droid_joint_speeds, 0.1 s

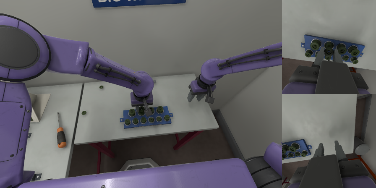R joints 151 29 1 121 -35 -42 36, 423 -311 92, 0 0 -100, 1 -100 0, 38. L joints 128 -8 44 101 -32 -50 85, 405 -39 67, 0 0 -100, 1 -100 0, 31. Torso joints 733. Base. Head -6 57. Camera 120 -7 636, 55 -5 -84, -10 -99 0

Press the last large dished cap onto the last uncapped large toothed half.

[0.00, 0.00, 0.00, 0.00, 0.00, 0.00, 0.00, 0.59, -0.11, -0.08, -0.08, -0.07, -0.06, 0.10, -0.02, 0.77, 0.000, 0.000, 0.000, 0.00, 0.00, 0.00]
